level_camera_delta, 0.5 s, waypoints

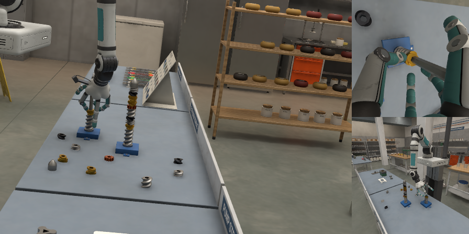R -281 544 2083, -23 85 48, 82 -11 56, 38, tips 0 -25 146, 89 -29 145, 19 23 147, -14 22 145, -99 -33 140. Base. Camera 677, 3 25 97, 99 -13 0

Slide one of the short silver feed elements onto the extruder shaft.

R511472458478476490512t500492501i522493485m502504500r495505501l489497491 B500500500
